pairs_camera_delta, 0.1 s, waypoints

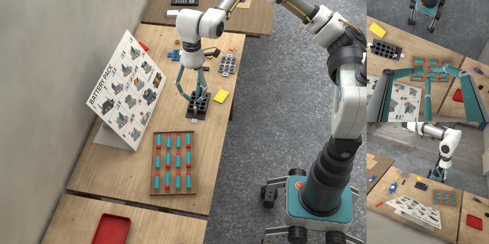R 42 -89 1451, 7 74 67, -38 64 -67, 27, tips 0 -20 200, 18 10 200, -17 10 200. Base. Camera 2176, -6 -61 -79

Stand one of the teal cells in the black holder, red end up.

position x=-20 y=+24 z=+38 rotation rx=-5.6 ry=+5.7 rz=+4.8 grip=+1 thumb thumb_x=+0 thumb_y=+0 thumb_z=+0 index index_x=+0 index_y=+0 index_z=+0 middle middle_x=+0 middle_y=+0 middle_z=+0 | base forward=+0 left=+0 turn_left=+0.0
